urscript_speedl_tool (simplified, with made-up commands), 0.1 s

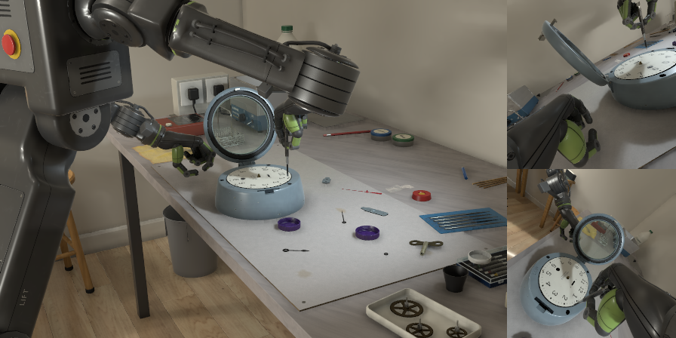R 58 418 1323, -2 100 8, -36 -8 93, 0, tips 17 35 106, 19 53 108, 7 45 63, -10 43 56, -22 42 51. L -151 528 1492, 36 93 -8, -88 31 -37, 3, tips 17 -34 107, 18 -60 107, 6 -43 74, -10 -40 66, -21 -39 59. Base. Camera 554, -1 33 94, 100 4 0

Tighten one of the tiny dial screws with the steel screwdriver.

right: speedl(in_tool([-0.041, 0.088, 0.003, -0.05, 0.15, -1.44]), a=5)
right: rq_move(255)
right: set_thumb([0.000, 0.000, 0.000])
right: set_index([0.000, 0.000, 0.000])
right: set_middle([0.000, 0.000, 0.000])
right: set_ring([0.000, 0.000, 0.000])
right: set_little([0.000, 0.000, 0.000])
left: speedl(in_tool([0.000, 0.000, 0.000, 0.00, 0.00, 0.00]), a=5)
left: rq_move(247)
left: set_thumb([0.000, 0.000, 0.000])
left: set_index([0.000, 0.000, 0.000])
left: set_middle([0.000, 0.000, 0.000])
left: set_ring([0.000, 0.000, 0.000])
left: set_little([0.000, 0.000, 0.000])
set_base([0.000, 0.000, 0.00])
